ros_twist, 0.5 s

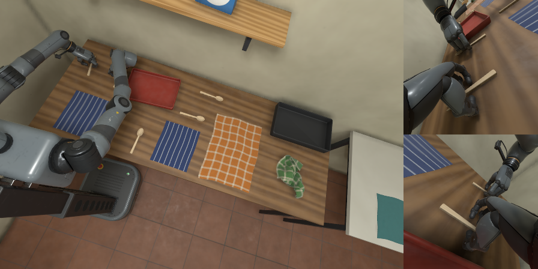R 666 -9 4, 0 0 -100, 2 100 0, 16, tips 17 24 107, 26 69 109, 6 44 75, -13 40 67. L 687 190 1, 0 -1 -100, -19 98 -1, 16, tips 17 -24 107, 26 -69 109, 6 -44 75, -13 -40 67. Base. Camera 8 -585 1146, 35 -2 -94, 24 -96 11

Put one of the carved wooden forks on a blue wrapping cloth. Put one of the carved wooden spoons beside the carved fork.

right_twist: {linear: {x: 0.005, y: -0.001, z: -0.009}, angular: {x: 0.00, y: 0.00, z: 0.00}}
right_gripper: {position: 0.017}
right_thumb: {thumb_x: 0.000, thumb_y: 0.000, thumb_z: 0.000}
right_index: {index_x: 0.000, index_y: 0.000, index_z: 0.000}
right_middle: {middle_x: 0.000, middle_y: 0.000, middle_z: 0.000}
right_ring: {ring_x: 0.000, ring_y: 0.000, ring_z: 0.000}
left_twist: {linear: {x: 0.000, y: 0.000, z: 0.000}, angular: {x: 0.00, y: 0.00, z: 0.00}}
left_gripper: {position: 0.016}
left_thumb: {thumb_x: 0.000, thumb_y: 0.000, thumb_z: 0.000}
left_index: {index_x: 0.001, index_y: 0.002, index_z: 0.000}
left_middle: {middle_x: 0.000, middle_y: 0.000, middle_z: 0.000}
left_ring: {ring_x: 0.000, ring_y: 0.000, ring_z: 0.000}
cmd_vel: {linear: {x: 0.000, y: 0.000}, angular: {z: 0.000}}
